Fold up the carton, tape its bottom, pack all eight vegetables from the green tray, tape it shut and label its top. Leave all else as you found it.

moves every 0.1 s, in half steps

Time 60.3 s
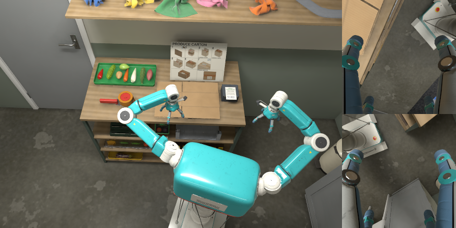C557 R639832453500600500599500511126t500427623i572500623m500572623r428500623e685804405 L500849475500600500595500468126t500573623i573500623m500427623r427500623e436818451

B495500522
R496496496 B493500533
R496496498 L496496496 B491501542
B489502550
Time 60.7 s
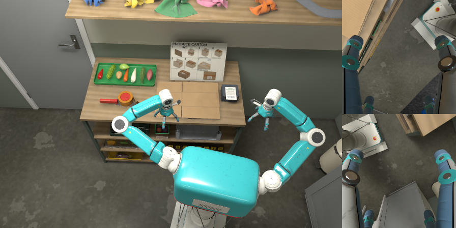C557 R630832456500600500598500521126t500427623i572500623m500572623r428500623e682804412 L490848465500600500597500477126t500573623i573500623m500427623r427500623e430818437

B488503559
B486505568
R498498500500498500500 B484506577
L498498498 B483507587
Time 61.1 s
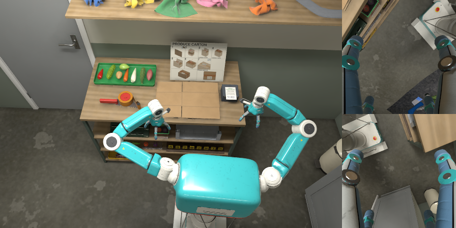C557 R616832460500600500593500537126t500427623i572500623m500572623r428500623e674804425 L476848446500600500600500493126t500573623i573500623m500427623r427500623e421818410

B483509596
R498496500 B482511600
L500496500500498500500 B481512604
L500496498 B481514607
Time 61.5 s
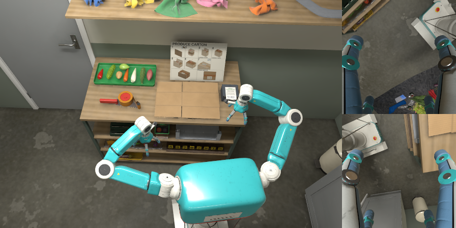C557 R595831463500600500583500556126t500427623i572500623m500572623r428500623e660804441 L462848419500600500599500516126t500573623i573500623m500427623r427500623e416818372

R498498498 B482517607
B483519607
L500498500 B485521604
B487523598
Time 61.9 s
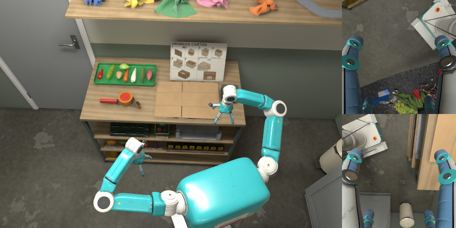C557 R576831462500600500570500571126t500427623i572500623m500572623r428500623e642804455 L454848392500600500594500535126t500573623i573500623m500427623r427500623e420817333

B489525592
B491526586
L500498502 B494528578
B496530567
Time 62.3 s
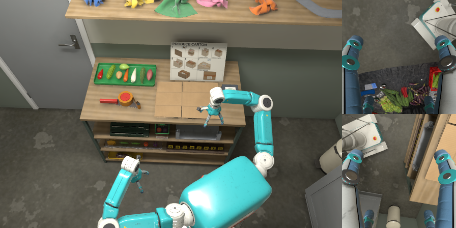C557 R557831458500600500554500584126t500427623i572500623m500572623r428500623e625804464 L452848365500600500584500554126t500573623i573500623m500427623r427500623e429818303

R500498500 B497531550
R504498502 L502498502500502500500 B498533533
B500534523
hold
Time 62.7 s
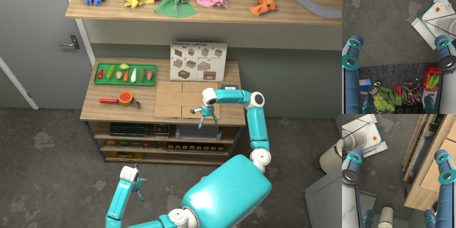C557 R549831457500600500547500588126t500427623i572500623m500572623r428500623e614804469 L451848355500600500580500560126t500573623i573500623m500427623r427500623e435818289

R500498500 L498498502
R504498500500502500500
L504496498
hold
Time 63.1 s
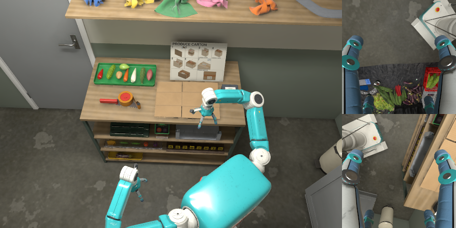C557 R549832457500600500548500588126t500427623i572500623m500572623r428500623e614804469 L451848356500600500580500560126t500573623i573500623m500427623r427500623e435818289

hold
hold
hold
hold
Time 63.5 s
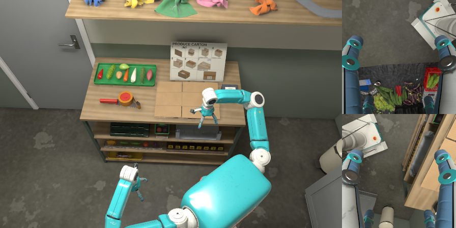C557 R549831457500600500548500588126t500427623i572500623m500572623r428500623e615804469 L451848356500600500581500559126t500573623i573500623m500427623r427500623e435818290

B500500500
B504500504
B515500514
B528501524
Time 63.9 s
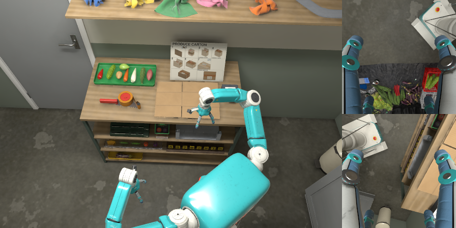C557 R542831459500600501544500590126t500427623i572500623m500572623r428500623e609804472 L449848353499600500578500563126t500573623i573500623m500427623r427500623e435818287

L494502503 B540500527
B550500537
B558501549
R496498498 B561503552
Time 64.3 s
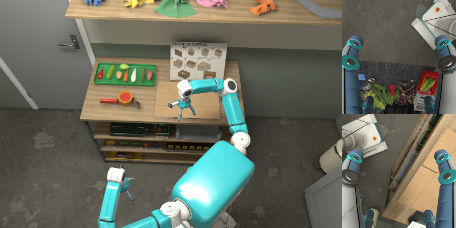C557 R512831472500600500531500595126t500427623i572500623m500572623r428500623e579804492 L434848354500600500568500573126t500573623i573500623m500427623r427500623e430818286

L496500498 B561503551
B558505545
L502496498 B551506533
B542507519
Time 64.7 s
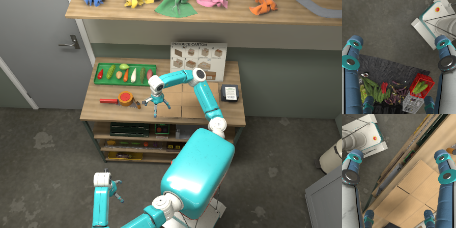C557 R475832479500600500513500599126t500427623i572500623m500572623r428500623e536804511 L420848349500600500554500584126t500573623i573500623m500427623r427500623e429818281

L502498498 B530508505
L506496499 B516509492
R510494497
hold
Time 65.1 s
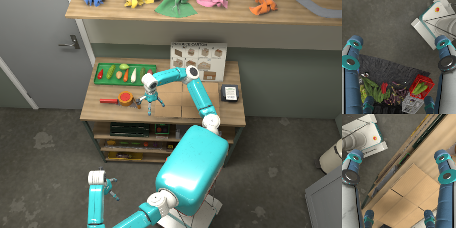C557 R470831482500600500513500599126t500427623i572500623m500572623r428500623e526804516 L415848352500600500554500584126t500573623i573500623m500427623r427500623e424818284

hold
hold
L500498500
hold
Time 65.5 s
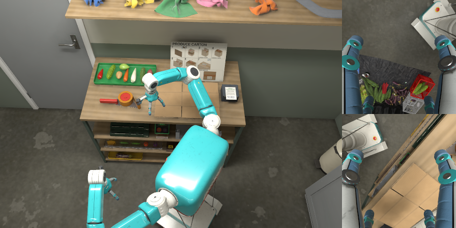C557 R470832482500600500513500599126t500427623i572500623m500572623r428500623e527804516 L415848353500600500554500584126t500573623i573500623m500427623r427500623e423818285

hold
hold
hold
B500500500
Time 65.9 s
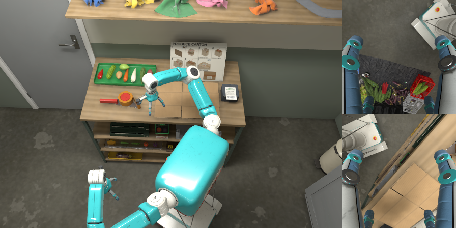C557 R470832482500600500513500599126t500427623i572500623m500572623r428500623e527804516 L415848353500600500554500584126t500573623i573500623m500427623r427500623e423818285

B501500497
B502500488
B504500475
B507499462
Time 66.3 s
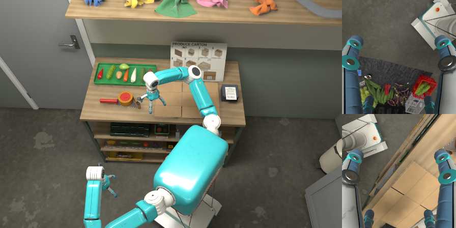C557 R472832485500600500518500598126t500427623i572500623m500572623r428500623e529804517 L412848359500600500558500582126t500573623i573500623m500427623r427500623e418818289

R504498500 L502498502 B511498451
B514496440
R500500504 L498498504 B516496430
B518494426
